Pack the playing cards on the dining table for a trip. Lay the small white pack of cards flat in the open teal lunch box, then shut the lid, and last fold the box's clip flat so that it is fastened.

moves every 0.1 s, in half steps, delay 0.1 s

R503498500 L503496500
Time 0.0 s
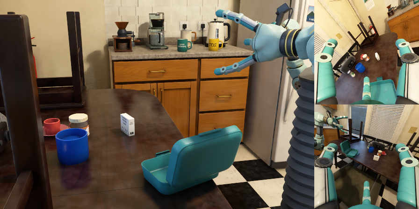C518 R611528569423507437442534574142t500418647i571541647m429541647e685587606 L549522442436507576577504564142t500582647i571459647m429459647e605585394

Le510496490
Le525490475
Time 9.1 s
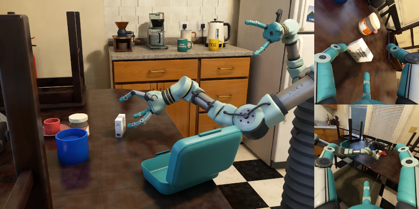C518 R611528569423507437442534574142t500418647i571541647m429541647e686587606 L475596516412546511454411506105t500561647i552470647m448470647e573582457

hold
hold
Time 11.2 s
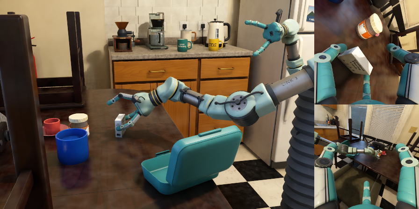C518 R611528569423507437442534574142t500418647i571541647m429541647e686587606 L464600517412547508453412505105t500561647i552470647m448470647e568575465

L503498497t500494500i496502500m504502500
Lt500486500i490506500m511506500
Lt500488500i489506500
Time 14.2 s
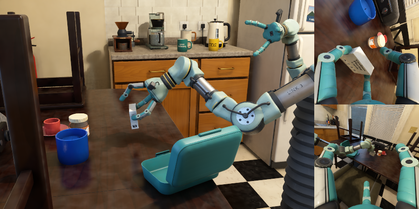C518 R611528569423507437442534574142t500418647i571541647m429541647e685587606 L481585496421560491441420486078t500544647i543477647m457477647e574584460

L586484397506460477500i478505496m522505496
L586486397506462477500i477505496m523505496
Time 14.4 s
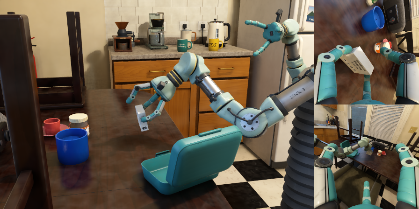C518 R611528569423507437442534574142t500418647i571541647m429541647e685587606 L489584487426566484438425477078t500544647i543478647m457477647e577587462

L588488398506462477500i476505496m524505495
L586492397507462476500
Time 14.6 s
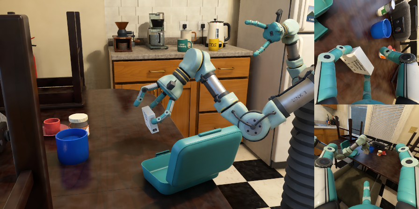C518 R611528569423507437442534574142t500418647i571541647m429541647e685587606 L496583478433570478436429469078t500544647i543478647m458477647e580590466

L586496397506462477500i475505495m525505495
L586502397506464477500i474505495m526505495e527502572
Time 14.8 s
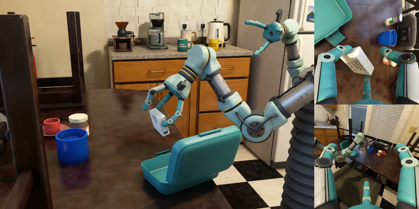C518 R611528569423507437442534574142t500418647i571541647m429541647e685587606 L503582469440575473436434460078t500544647i543478647m458478647e583591471

L586508397507464479500i473505495e524496575
L582512404507466479500i472505494m527505494e518490569
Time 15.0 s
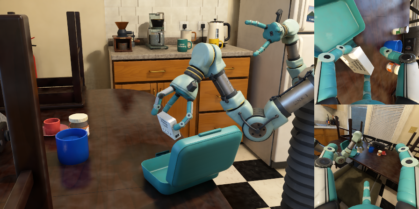C518 R611528569423507437442534574142t500418647i571541647m429541647e685587606 L511583461447579469437439453078t500544647i543478647m458478647e585591477

L575516414504470482500i471505494m528505494e513488552
L561514431503476486500m529505494e508488537
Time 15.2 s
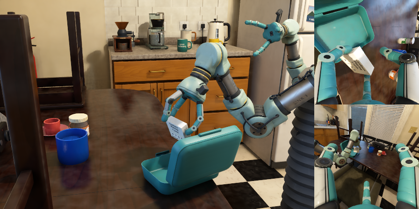C518 R611528569423507437442534574142t500418647i571541647m429541647e685587606 L518584452455583466438444445077t500544647i543478647m458478647e587590482

L544512448503482489500i470505493m529505493e504490527
L528508466i469505493m530505493e503492517
